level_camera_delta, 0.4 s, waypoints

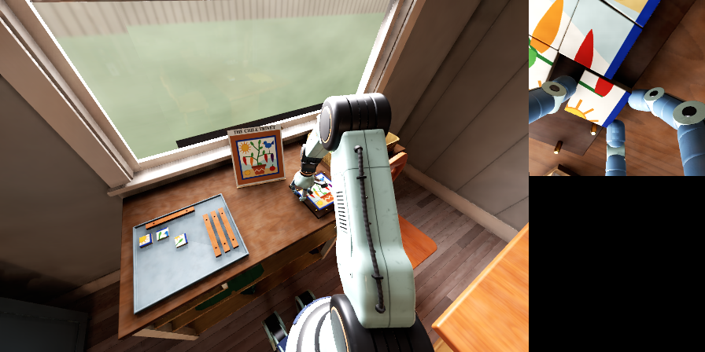R 178 685 536, -2 100 -1, -85 -2 -52, 44, tips 0 -48 146, 18 10 147, -19 10 147. Base. Camera 717, 0 72 69, 100 0 0

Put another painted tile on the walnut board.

R500500500500500500507t500493500i502501500m499503500 B500500500
